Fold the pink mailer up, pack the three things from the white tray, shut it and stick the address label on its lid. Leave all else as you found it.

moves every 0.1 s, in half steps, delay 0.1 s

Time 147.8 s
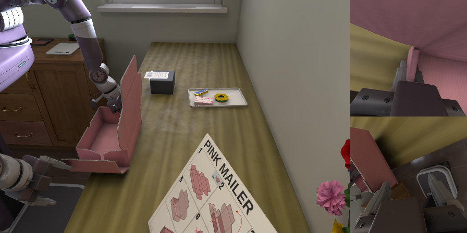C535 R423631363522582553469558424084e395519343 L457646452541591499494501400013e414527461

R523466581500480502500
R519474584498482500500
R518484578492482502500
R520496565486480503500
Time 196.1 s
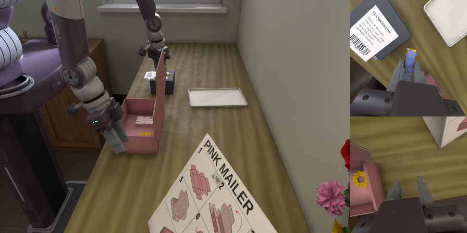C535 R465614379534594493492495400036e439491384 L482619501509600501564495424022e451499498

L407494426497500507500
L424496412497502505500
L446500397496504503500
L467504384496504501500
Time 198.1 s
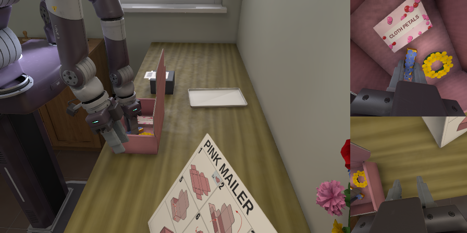C535 R465614378534594493492495400036e439491384 L460646435507600495566492425022e448520446

L498498502
hold
hold
L498498500
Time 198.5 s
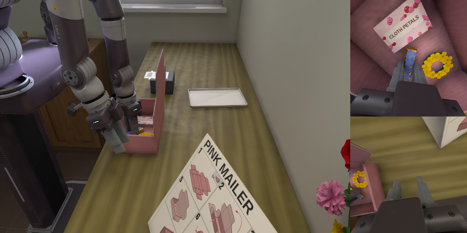C535 R465614378534594493492495400036e439491384 L460646435507600495566492425022e448520446

R498498502500500500529 L498498500500500500514
hold
hold
hold
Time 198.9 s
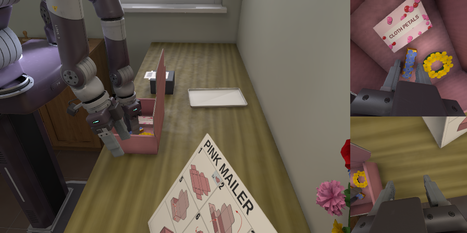C535 R465614379533594493492495400065e439491384 L460646435507600495566492425036e448520446

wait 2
L498496502
L498460502
Re498500500 L498412502e479420519
L497392513499508496500
R495498505 L498394531498522492500
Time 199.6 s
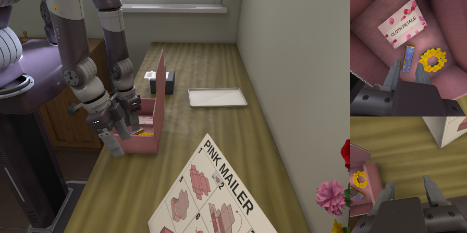C535 R465614378534594493492495400065e439491384 L460637435507600494565491425036e445511448

R493500534503500493500 L506426560501540485500
R490504571507500484500 L514460587503558477500
R489506592510498481500e493522557 L516480603508566470500e526478558
R487506595514496481500e486524560 L515484609511566467500e531486561
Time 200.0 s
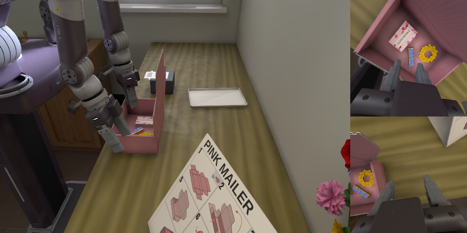C535 R464615386539592495492498400065e440492389 L462620446516598490540485409036e440496461

R485506593517494482500 L511482612517554466500
R486506591519494484500 L510478616521540463500
R490502561514496489500 L506472617522522461500
R493500526 L502470618522504459500
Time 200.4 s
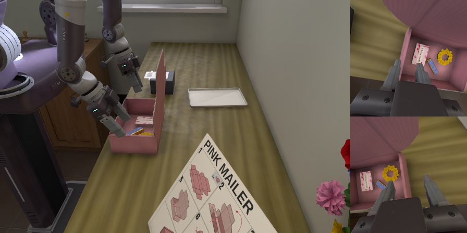C535 R461616406550586506496510401065e439498403 L465616470536593489496490401036e446494476

R497500507504498499500 L502468616524494460500
R498500500 L501468612527492464500
L498476578519492475500
L496490531510496490500
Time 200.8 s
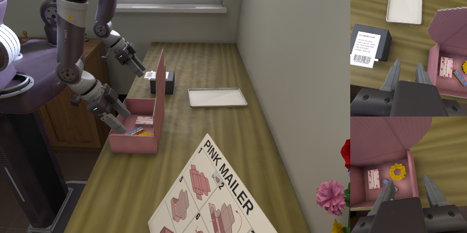C535 R461617409552585510497513401065e440499405 L466610495560580503495507400036e447497495

hold
hold
hold
Le440484494
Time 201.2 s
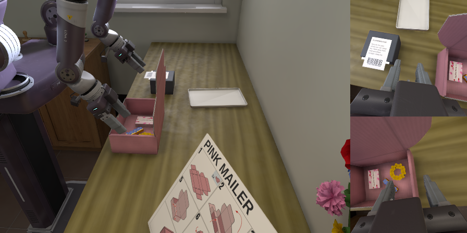C535 R461617409552585510497513401065e440499405 L466609499564577507497512401036e447498497

hold
L500500500
L500500500e440488496
hold
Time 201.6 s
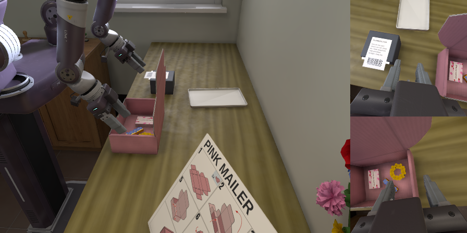C535 R461617409552585510497513401065e440499405 L466609499564577507497512401036e448498497

Le438486497
Le438486497
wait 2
B497500500
B487500500
B471501500
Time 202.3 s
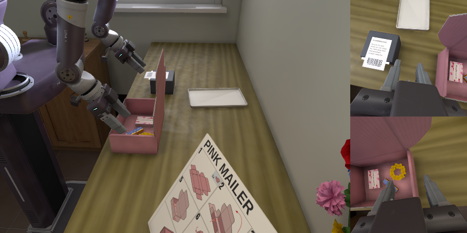C535 R461617409552585510497513401065e439499405 L466609499564577507497512401036e447499497

B457501500
B450501500
B451501499
B460501499
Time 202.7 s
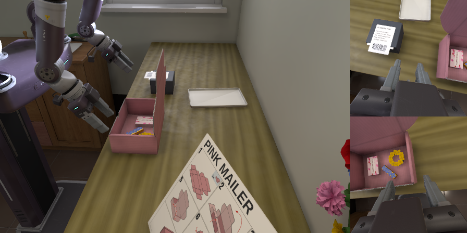C535 R443616411552585510497513401065e422499407 L448609500564577507497512401036e430499498

B473500500
hold
hold
hold
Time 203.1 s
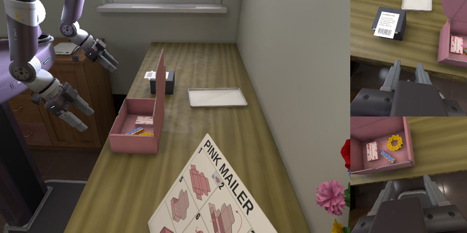C535 R430616411552585510497513401065e410499407 L435609501564576507497512401036e418499499

hold
hold
hold
hold
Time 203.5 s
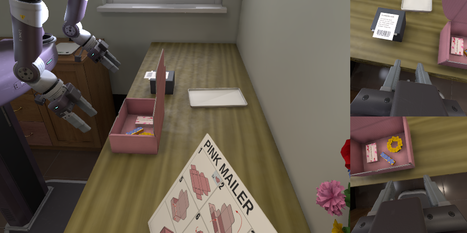C535 R432617411552585510497513401065e411499407 L437609501564577507497512401036e419499499

hold
hold
hold
R534506497493502497480 L542498497496514501540e481484516
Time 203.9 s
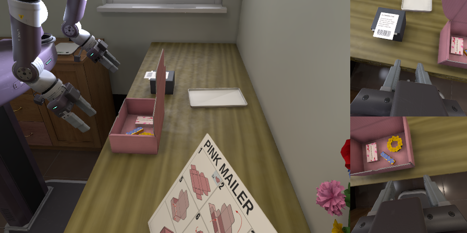C535 R432617411552585510497513401065e410499407 L437609501564577507497512401036e419499499

R572514493486504493500 L589496494494528501540
R586518492486506493500 L605494496494532501540
R584522492486506493500 L605494496492532500521
R572540493489504494500 L605494496491532498500
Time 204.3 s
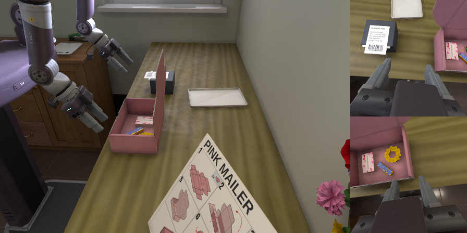C535 R444620410555583502495506400045e414502409 L452609500563577495482508402081e416495504

R556554494493502495500 L602494497493530497500
R538556494 L602494497493530497500
R522546495 L601494495493530495500
R510526498 L603492495492530493500
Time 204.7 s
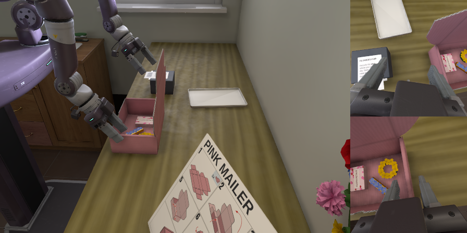C535 R457629409557582496493500400045e422514411 L473609499561576478462503407093e422498509

L601494495492528491500
L601494495492526491500
L596494490492524491500
L569496467494518493500
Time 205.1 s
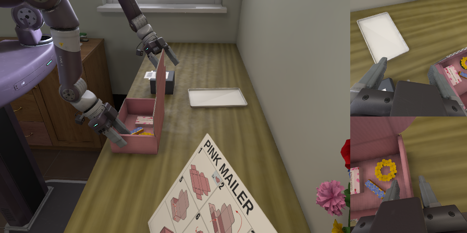C535 R459634409558582496493500400045e424517411 L499608498557571458441500419093e430508512

L539496445497512495500
L516494458
L503494483499500496500
hold
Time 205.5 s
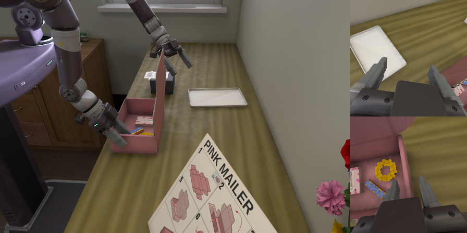C535 R459634409558582496493500400045e424517411 L509608490555568451433500425093e435515510

hold
R498500500500500500460
R498500498500500500460
R498498498500500500460
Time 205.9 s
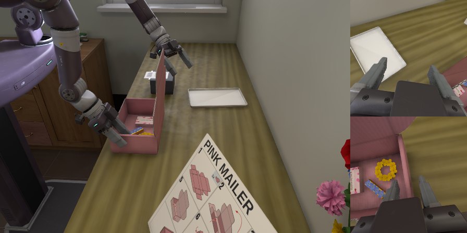C535 R459634409557582496493500400045e424518411 L509608490556567451434500425093e435515509

R498498498500500500485
L491498498500502500500
L462498496500510498500
L433498492499520494500
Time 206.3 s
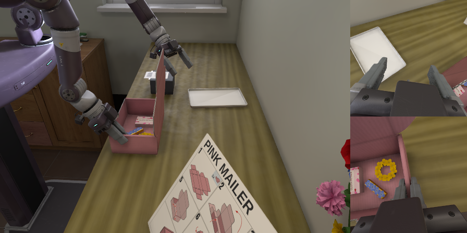C535 R459634409557582496493500400013e424518411 L509608489555567450433500426093e435514509

R498502498 L421500482496530493500
R500506500 L422504471496538493500
R500508498 L438506460496544491500
L454504446496548491500
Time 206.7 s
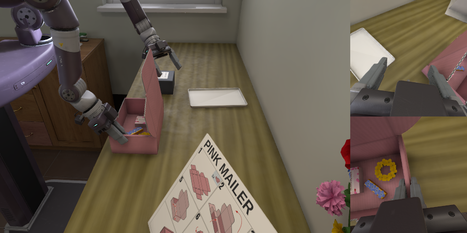C535 R459634409558582497494500400013e424518410 L494608486547563438419503441093e432512513

L469502439498548492500
L478498433498546492500
L486498425498546490500
L494496424498546492500
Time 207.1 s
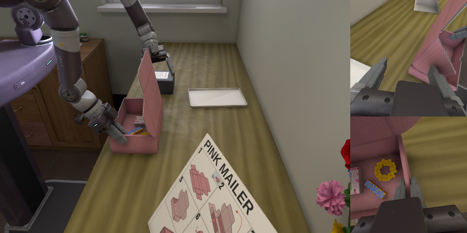C535 R459634409557582496494500400013e424518410 L486608474526559424404508474092e435516510

L504494430498544492500
L510492441499536494500
L507494464499520496500
hold
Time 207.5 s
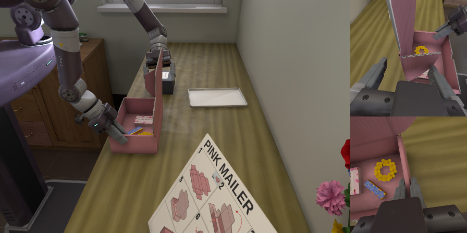C535 R459634409557582497493500400013e424518410 L487608459503557418401513506093e440523502

hold
L502498500
hold
L500498498500500500460
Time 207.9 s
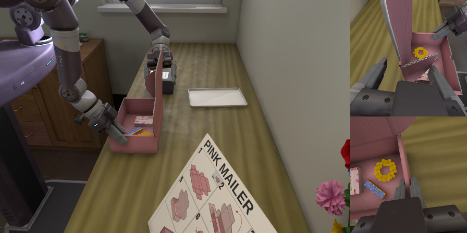C535 R459634409557582496493500400013e424518411 L487608458501557418401514509093e440524501

L500498498500500500460
L500498498500500500460
L500500498500500500460
R500508498500500500500 L500500498500498500490
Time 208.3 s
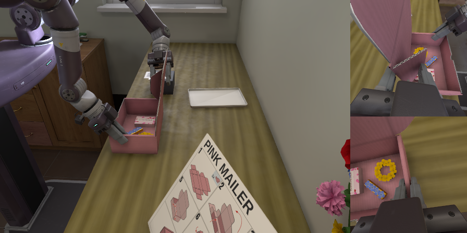C535 R459634409557582496493500400013e424518411 L487607458501557418401514509048e440524501

L500500498500498500482
hold
hold
hold
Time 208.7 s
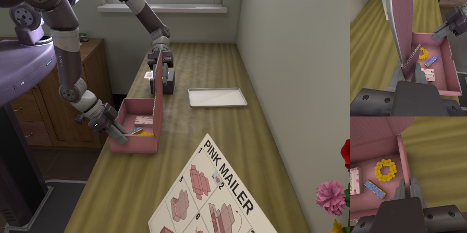C535 R459634409557582496493500400013e424518411 L487608458501557418401514508012e440524501

hold
L504498499
L498498498
L489500498
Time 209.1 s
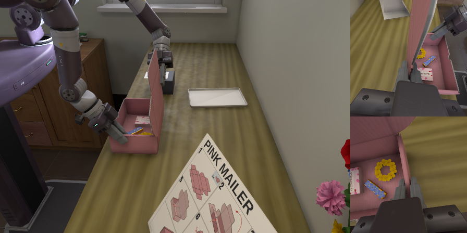C535 R459634409557582496493500400013e424518411 L486608458499557418401512510008e440524501

hold
hold
hold
hold
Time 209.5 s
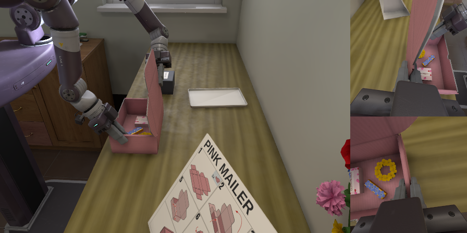C535 R459634409557582496493500400013e424518411 L485608458499558418401513510008e440523501

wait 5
L502498498498496498540
L502498498498496498540
L500500498498498498540
L498500498500498498540
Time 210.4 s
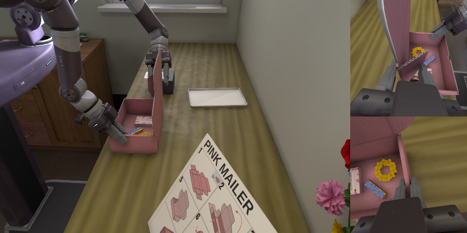C535 R459634409557582496493500400013e424518411 L485608458500557418401514509053e440523501

L498498498500498500526
hold
L502498520500488500500
L504500556501470504500
